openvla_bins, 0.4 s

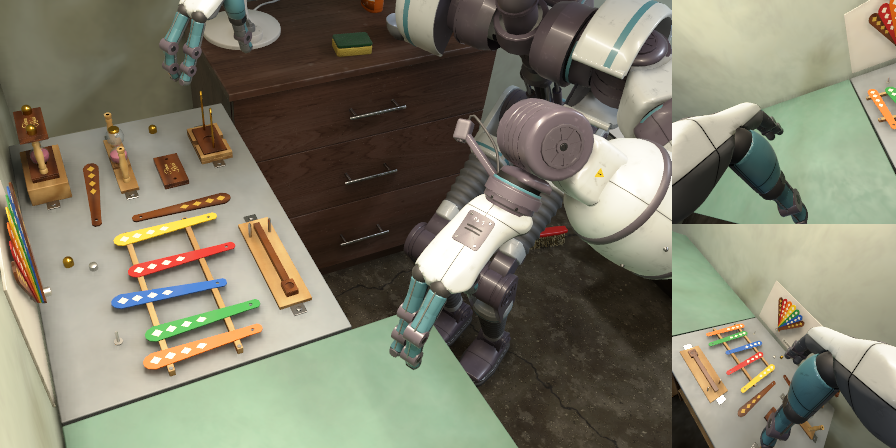R -205 -281 1174, -5 73 68, -66 49 -57, 119, tips 21 -14 152, 30 130 154, 6 130 155. L 128 113 868, -5 73 68, 66 -49 57, 119, tips 22 14 152, 30 -130 154, 6 -130 154. Base. Camera 920, 5 -73 -68

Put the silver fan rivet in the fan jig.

128 128 128 128 128 128 255 128 128 128 128 128 128 128 128 128 128 128 128 128 128 128 255 128 128 128 128 128 128 128 128 128 127 175 136
